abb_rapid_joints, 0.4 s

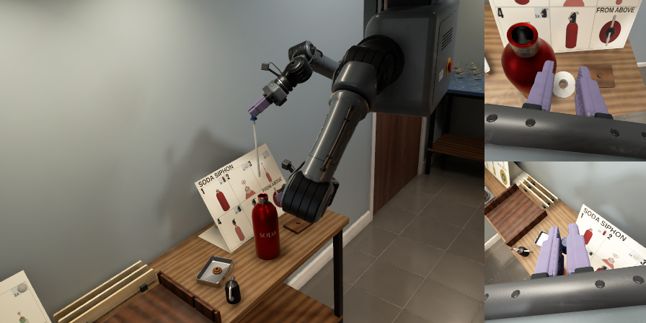R joints 53 19 -55 118 -66 -54 -77, 481 91 1305, 59 56 -58, 69 -73 0, 11. L joints 8 55 -78 121 33 -35 -145, 356 140 1025, 72 -33 -61, -42 -91 0, 30. Torso joints 665. Base. Camera -288 1211 1768, 54 -72 -43, -82 -56 -11
T_ROB_R: MoveAbsJ [52.9,18.6,-55.1,118.4,-66.4,-54.0,-77.2], vmax, fine, tool0;
T_ROB_R: g_MoveTo 11.1;
T_ROB_L: MoveAbsJ [8.4,54.9,-78.0,121.3,33.2,-35.4,-145.0], vmax, fine, tool0;
T_ROB_L: g_MoveTo 29.7;
Set_torso [665.2];
Set_base [0.0,0.0,0.0];

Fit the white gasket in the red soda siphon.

T_ROB_R: MoveAbsJ [52.9,18.6,-55.1,118.4,-66.5,-54.0,-77.0], vmax, fine, tool0;
T_ROB_R: g_MoveTo 0.1;
T_ROB_L: MoveAbsJ [9.9,64.2,-74.5,128.5,29.6,-38.6,-137.7], vmax, fine, tool0;
T_ROB_L: g_MoveTo 28.8;
Set_base [0.0,-0.1,0.0];
